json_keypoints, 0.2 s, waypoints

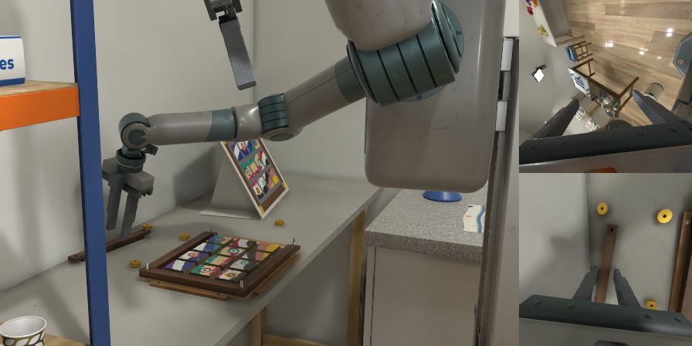R 759 -329 48, 26 -8 -96, -92 30 -27, 39. L 273 261 519, -41 65 -64, -1 -70 -71, 128. Base. Camera 35 999 539, 26 -94 -23, -96 -27 1
{"right": {"points": [728.2, -318.8, 163.6, 786.1, -337.5, 56.1, 732.1, -320.0, 40.1]}, "left": {"points": [323.0, 183.2, 595.0, 272.7, 209.3, 466.0, 273.8, 313.2, 571.4]}, "base": [0.0, 0.0, 0.000]}

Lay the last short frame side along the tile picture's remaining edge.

{"right": {"points": [730.3, -319.5, 156.2, 788.3, -338.3, 48.7, 734.3, -320.8, 32.7]}, "left": {"points": [323.2, 183.3, 595.0, 272.9, 209.3, 465.9, 273.9, 313.2, 571.3]}, "base": [0.0, -0.1, 0.000]}
